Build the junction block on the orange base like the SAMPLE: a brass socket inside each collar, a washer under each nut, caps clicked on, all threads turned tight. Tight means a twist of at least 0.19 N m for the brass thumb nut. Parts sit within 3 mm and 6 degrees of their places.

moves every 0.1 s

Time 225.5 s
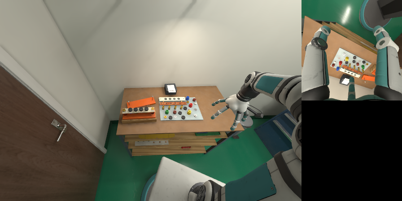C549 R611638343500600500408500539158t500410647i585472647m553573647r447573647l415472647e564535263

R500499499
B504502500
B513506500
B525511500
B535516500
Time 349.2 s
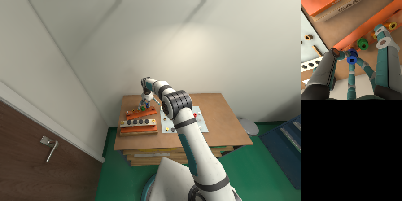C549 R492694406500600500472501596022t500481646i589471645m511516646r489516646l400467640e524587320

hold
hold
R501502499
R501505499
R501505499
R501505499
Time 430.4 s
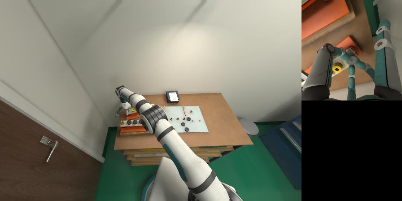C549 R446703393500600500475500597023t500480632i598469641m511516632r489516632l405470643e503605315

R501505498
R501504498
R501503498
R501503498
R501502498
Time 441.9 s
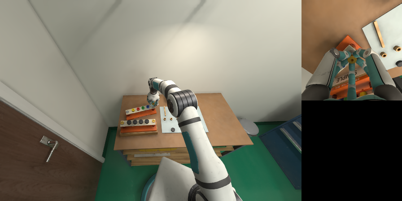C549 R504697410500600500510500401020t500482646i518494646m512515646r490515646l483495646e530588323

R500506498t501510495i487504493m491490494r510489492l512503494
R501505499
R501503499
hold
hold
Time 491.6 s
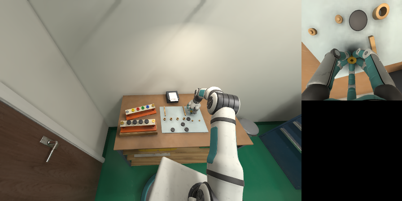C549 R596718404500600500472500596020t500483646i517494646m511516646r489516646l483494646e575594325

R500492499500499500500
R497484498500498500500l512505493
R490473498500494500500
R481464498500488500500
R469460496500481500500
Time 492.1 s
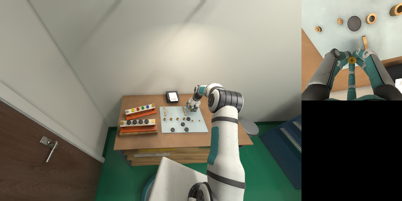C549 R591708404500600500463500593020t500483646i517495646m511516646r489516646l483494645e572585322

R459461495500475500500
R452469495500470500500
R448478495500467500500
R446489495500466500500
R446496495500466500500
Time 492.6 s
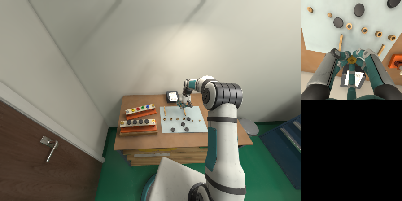C549 R565694402500600500418500558020t500483646i517495646m511516646r489516646l483495645e559572318

R447499495499466500500
R447498495500465501500
R447499495500465501500
R447499494500466500500
R447499495500466500500i487505493m492487492r508486492l511505494
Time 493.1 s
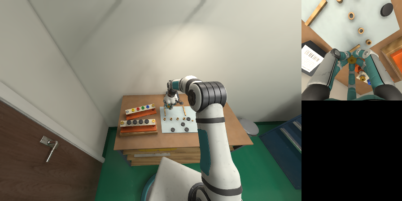C549 R535694400501600500400501495020t500483646i517495646m511516646r489516646l483495645e545571317

R447499495500466501500
R447499495500466501500
R446498495500466500500
R446498495500466500500
R447499494500466501500
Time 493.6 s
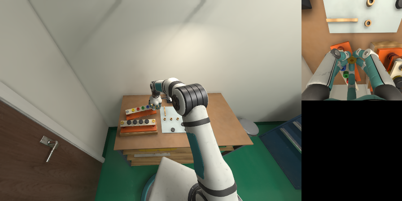C549 R508693398501600500420501440020t500483646i517495646m511516646r488516646l483494646e531574316

R447499494500466501500
R447498495500465501500
R447499495500465501500
R447499495500466500500
R446498495501466500500
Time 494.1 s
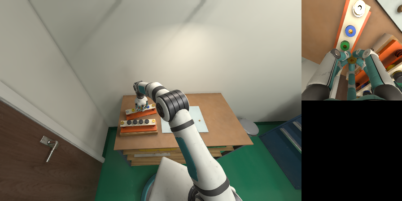C549 R479694395500600500473500404020t500483646i517495646m511516646r488516646l483494646e517583315

R447498494501466501500
R450498494500468501500
R455499495500472501500
R465501496500478501500
R475503497500484500500m493486492r509486491l511506494
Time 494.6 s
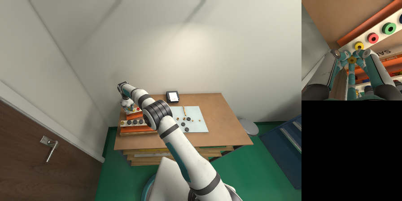C549 R452694393500600500532500405020t500483646i517495646m511516646r488515646l483494646e505596314

R486505498500491500500
R494506498500496501500
R500504499
R501501499
hold
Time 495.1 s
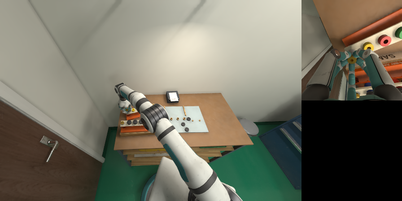C549 R446697393500600500543500410020t500483646i517494646m511515646r489516646l483495646e503602314

R501499498
hold
hold
R501501499
R501504499
R501506499
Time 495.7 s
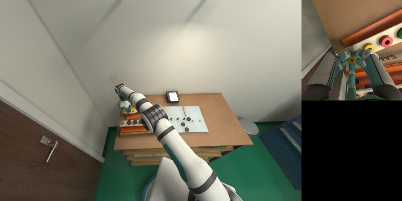C549 R446699393500600500543500410020t500483646i517494646m511515646r489516646l483495646e503603314

R501505499
R501502498
Ri488506493m492487492
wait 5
R501499497
hold
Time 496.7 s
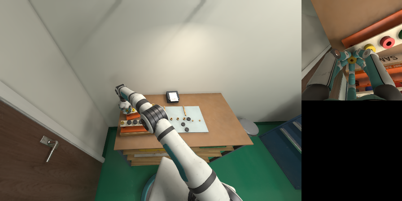C549 R446700393500600500543500410020t500483646i517495646m511515646r489515646l483495646e503604315

hold
R501499497500511500500t500511494i486507492m491486491r509485490l512506493
R501499496500523500500t500512493i485507491m490485490r510484489l513506492
R501499496500536500500l514506492
R501499497500546500500
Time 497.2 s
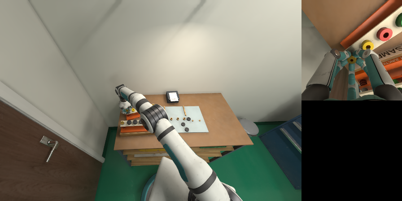C549 R446700393500600500521500402020t500483646i517494646m511515646r489515646l483495646e503603314

R501499497500551500500
R501499497500552500500
R500499497500552500500
R500499497500552500500
R500499497500553500500
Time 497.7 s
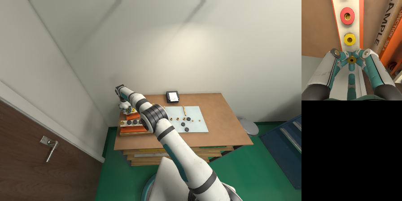C549 R446700393500600501426500433020t500483646i517494646m511515646r489515646l483494646e503603314

R500499497500553500500
R500499497500552500500
R500499497500552501500
R500499498500552501500
R500499498500552500500
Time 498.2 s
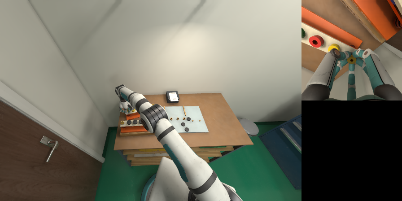C549 R446700393500600500403500525020t500483646i517494646m511515646r489515646l483494646e503603314

R500499498500552500500
R500499498500551501500
R501499498500551501500
R501499498500552500500
R501499498500552500500
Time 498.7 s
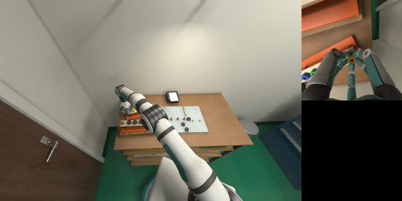C549 R446700393500600500467500594020t500483646i517494646m511515646r489515646l483495646e503603314

R501499498500551500500
R501499498500551500500
R501499498500552500500
R501499498500552500500
R501499498500551500500
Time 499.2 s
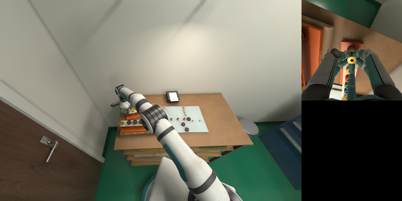C549 R446700393500600500552500586020t500483646i517494646m511515646r489515646l483495646e503604314

R502499498501551500500
R502499498501552500500
R502499498500552500500
R502499498500551500500
R502499497500551500500
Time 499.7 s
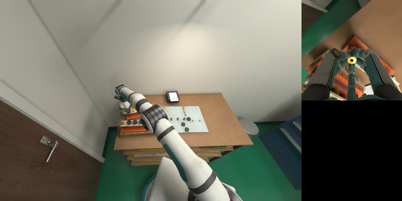C549 R446700393500600500600500496020t500483646i517494646m511515646r489515646l483495646e503603314

R502499497500552500500
R502499497500552500500
R502499497500538500500i485508490r508484490
R501499497500517500500
hold
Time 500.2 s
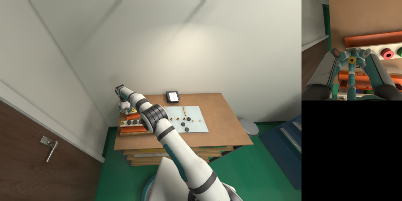C549 R446700393500600501571501430020t500483646i517494646m511515646r489515646l483494646e503603314

hold
R501498498500500500500
hold
hold
hold
R501498498500500500500
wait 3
R501498497500497500500t499511494i486507492m491487491r508486491l512506493
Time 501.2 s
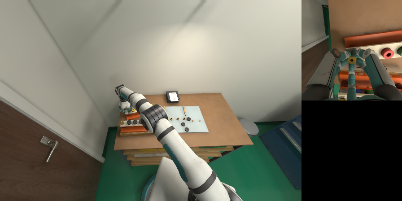C549 R446700393500600500571500429020t500483646i517495646m511515646r489515646l483494646e503603314

R501499497500494500500t500505498i494503497m496494497r504494497l506503497
R501499497500487500500t500499500i500499500m501500500r500501500l500501500
R501499497500478500500m501500500l499500500
R501499497500465500500i500500499m501500500r500501500
R501499497500454500500t500500499i500500499m500500499r499501499l499500499
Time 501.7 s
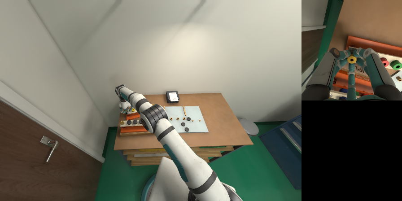C549 R446700393500600500594500466024t500481647i519494646m512517646r488516646l481493646e503603314

R501499498500450500500t500499499i501500499m501501499l498500499
R501499498500449500500t500495499i504499499m503504499r497504500l495499500
R501499498500448500500t500494500i505498500m504504500r498503501
R501498498500448500500t500496501m502503501l497499501
R501498499500449500500i502499501m501501501
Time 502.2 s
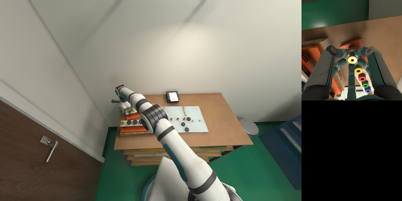C549 R446700393500600500581500559034t500475647i524492646m515521646r486519646l477492646e503603314

R501498499500449500500
R501499499500449500500
R501499498501449500500i499500500r500501500
R501499498501449500500
R501498498500448500500
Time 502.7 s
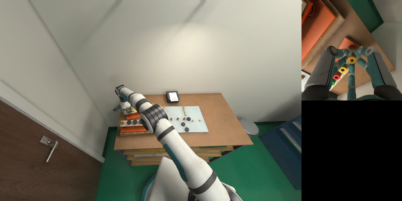C549 R446700393500600501497499600034t500475647i524492646m515521646r486520646l477492646e503603314

R501498498500448500500
R501498499500449500500
R501498498500449500500
R501499498500449500500
R500499498500449500500
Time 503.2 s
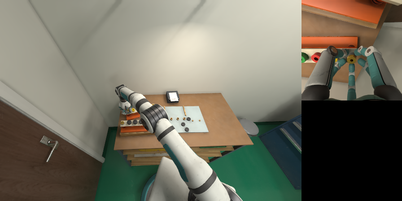C549 R446700393500600500421500561034t500475647i524492646m515521646r486520646l477492646e503603314

R501499498500448500500
R501499499500448500500
R501498499501449500500
R501498498501449500500
R500498498500449500500
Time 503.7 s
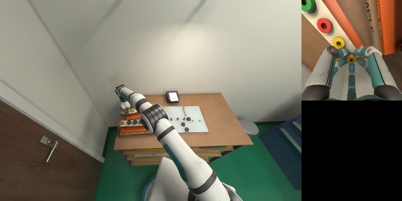C549 R446700393500600500408500460034t500475647i524492646m515521646r486520646l477492646e503603314

R501499498500449500500
R501499498500448500500
R501498499500448500500
R501499498500449500500
R501499498501449500500
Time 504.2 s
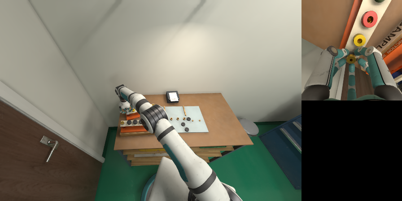C549 R446700393500600500482500402034t500475647i524492646m515521646r486520646l477492646e503604314

R501498498501449500500
R500498499500449500500
R501499498500462500500
R501499498500483500500
hold
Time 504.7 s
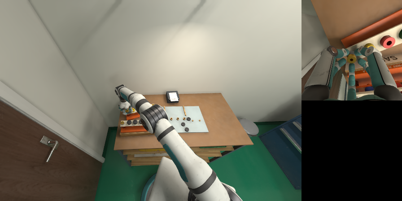C549 R446700393500600500544500410034t500475647i524492646m515521646r486520646l477492646e503603314

hold
Rt500503499i499501500m499499500r501499500l501501500
R501499499500503501500t500506499i496502500m497496500r502497500l504502500
R501498499500506501500t500505500
R501498499500509500500t500504500i495501500m497496500r502496500l504501500
R501499498500516500500t500499500i495501500m497496500r502496500l505501500
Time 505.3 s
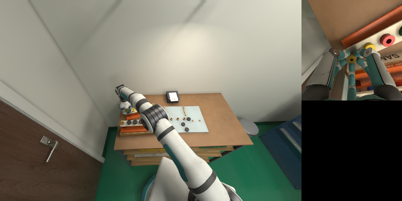C549 R446700393500600500537500407026t500480647i520494647m512517647r487517646l480494646e503603314

R501499498500524500500i495501500m497496500r503496500
R501499498500535500500t500501500i499501500m499499500r501500500l501500500
R501499498500545500500t500507498i493503496m496494496r504495497l507502496
R501499498500550500500t500511495i487505492m492490492r507490493l513504492
R501499498500551500500t500513493i482507489m489486489r510486490l518505489
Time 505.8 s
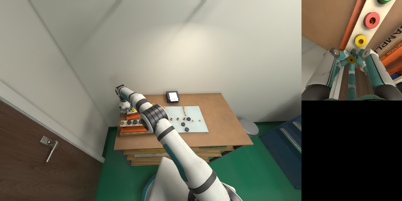C549 R446700393500600500477500403021t500481647i517493647m511515646r489515646l482495647e503603314

R501498498500551500500
R501498498500550500500i484507490l517503490
R501498498500550500500m491487491
R501498498500551500500
R501498498500551500500
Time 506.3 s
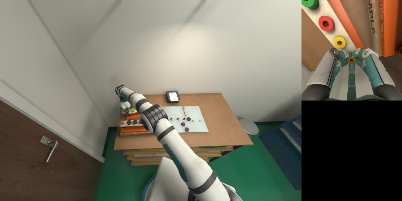C549 R446700393500600500404500472019t500482646i516493646m510514646r490514646l482496646e503603314

R501498498500551500500
R501498498500551500500
R501498498500551500500
R501498498500551500500
R501498498500551500500
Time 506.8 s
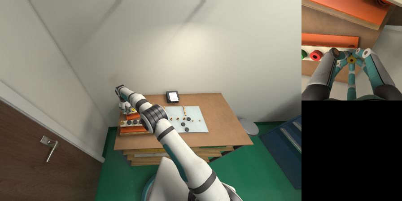C549 R446700393500600500423500563019t500482646i517493646m510515646r490515646l482496646e503603314

R501498498500550500500i485508491m491486491l518502491
R501498498500550501500
R501498498500551501500
R501498498500551500500
R501498498500551500500
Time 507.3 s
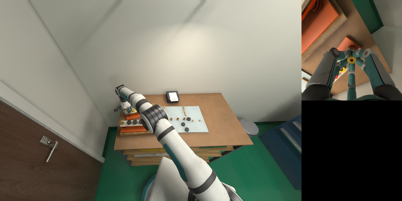C549 R446700393500600500498500600020t500482646i517494646m510515646r490514646l482496646e503604314

R501498498500551500500
R501498498500551500500
R501498498500551500500
R501498498501551500500
R501498498501550500500
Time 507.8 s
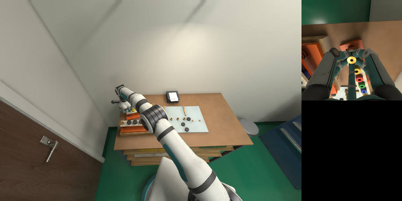C549 R446700393500600500586500550020t500482646i517494646m510515646r490514646l482496646e503604314

R501498498500550500500
R501498498500551500500
R501498498500551500500
R501498498501551500500
R501498498501551500500
